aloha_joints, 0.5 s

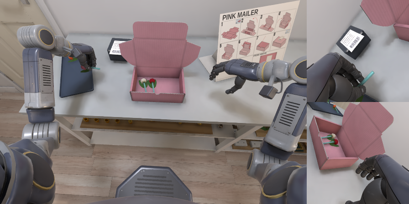R joints 50 37 -28 110 63 -101 -31, 458 -233 148, 15 14 -98, 69 70 21, 62, tips 15 9 124, 21 86 125, 4 85 125, -13 86 122, -27 88 109. L joints 43 48 -32 88 42 -91 -20, 562 310 110, 2 3 -100, -93 37 -1, 3, tips 16 -36 124, 21 -54 126, 4 -53 125, -13 -56 122, -28 -50 109. Torso joints 477. Base. Camera 102 4 564, 53 3 -85, 5 -100 0
[0.758, 0.840, -0.561, 1.528, 0.739, -1.594, -0.342, 0.03, 0.016, -0.036, 0.124, 0.021, -0.054, 0.126, 0.004, -0.053, 0.125, -0.013, -0.056, 0.122, -0.028, -0.050, 0.109, 0.877, 0.641, -0.497, 1.920, 1.099, -1.768, -0.541, 0.64, 0.015, 0.009, 0.124, 0.021, 0.086, 0.125, 0.004, 0.085, 0.125, -0.013, 0.086, 0.122, -0.027, 0.088, 0.109, 0.477, 0.000, 0.000, 0.000]

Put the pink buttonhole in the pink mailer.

[0.740, 0.816, -0.571, 1.635, 0.982, -1.718, -0.483, 0.01, 0.016, -0.047, 0.121, 0.021, -0.047, 0.123, 0.004, -0.052, 0.124, -0.013, -0.054, 0.121, -0.027, -0.051, 0.110, 0.877, 0.641, -0.496, 1.920, 1.100, -1.768, -0.541, 0.65, 0.015, 0.008, 0.124, 0.021, 0.085, 0.125, 0.004, 0.085, 0.125, -0.013, 0.086, 0.122, -0.027, 0.087, 0.109, 0.477, 0.000, 0.000, 0.000]
